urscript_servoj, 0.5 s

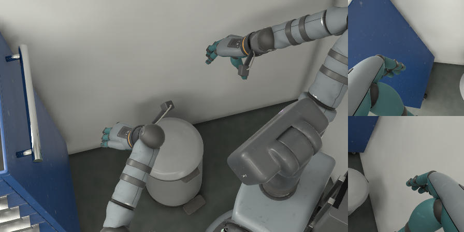R joints 11 134 -37 133 81 -15 45, 345 -342 784, 0 0 -100, 100 0 0, 96, tips 15 -12 123, 21 106 124, 4 106 125, -13 107 122, -28 104 102. L joints 74 20 -74 107 41 -97 76, 467 1 760, 0 0 -100, -100 0 0, 96, tips 15 12 123, 21 -106 124, 4 -106 125, -13 -107 122, -28 -104 102. Torso joints 522. Camera 26 383 2027, 27 -37 -89, -86 -52 -4
servoj([0.1937, 2.3379, -0.6376, 2.3172, 1.4123, -0.2651, 0.7789]) # right
rq_move(0) # right
set_thumb([0.015, -0.012, 0.123]) # right
set_index([0.021, 0.106, 0.124]) # right
set_middle([0.004, 0.106, 0.125]) # right
set_ring([-0.013, 0.107, 0.122]) # right
set_little([-0.028, 0.104, 0.102]) # right
servoj([1.2940, 0.3558, -1.2863, 1.8711, 0.7224, -1.6997, 1.3282]) # left
rq_move(0) # left
set_thumb([0.015, 0.012, 0.123]) # left
set_index([0.021, -0.106, 0.124]) # left
set_middle([0.004, -0.106, 0.125]) # left
set_ring([-0.013, -0.107, 0.122]) # left
set_little([-0.028, -0.104, 0.102]) # left
set_torso([0.522])

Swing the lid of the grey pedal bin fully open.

servoj([0.3055, 2.1479, -0.7569, 2.3719, 1.0907, -0.3929, 1.0830]) # right
servoj([1.2922, 0.3537, -1.2883, 1.8670, 0.7206, -1.6975, 1.3280]) # left
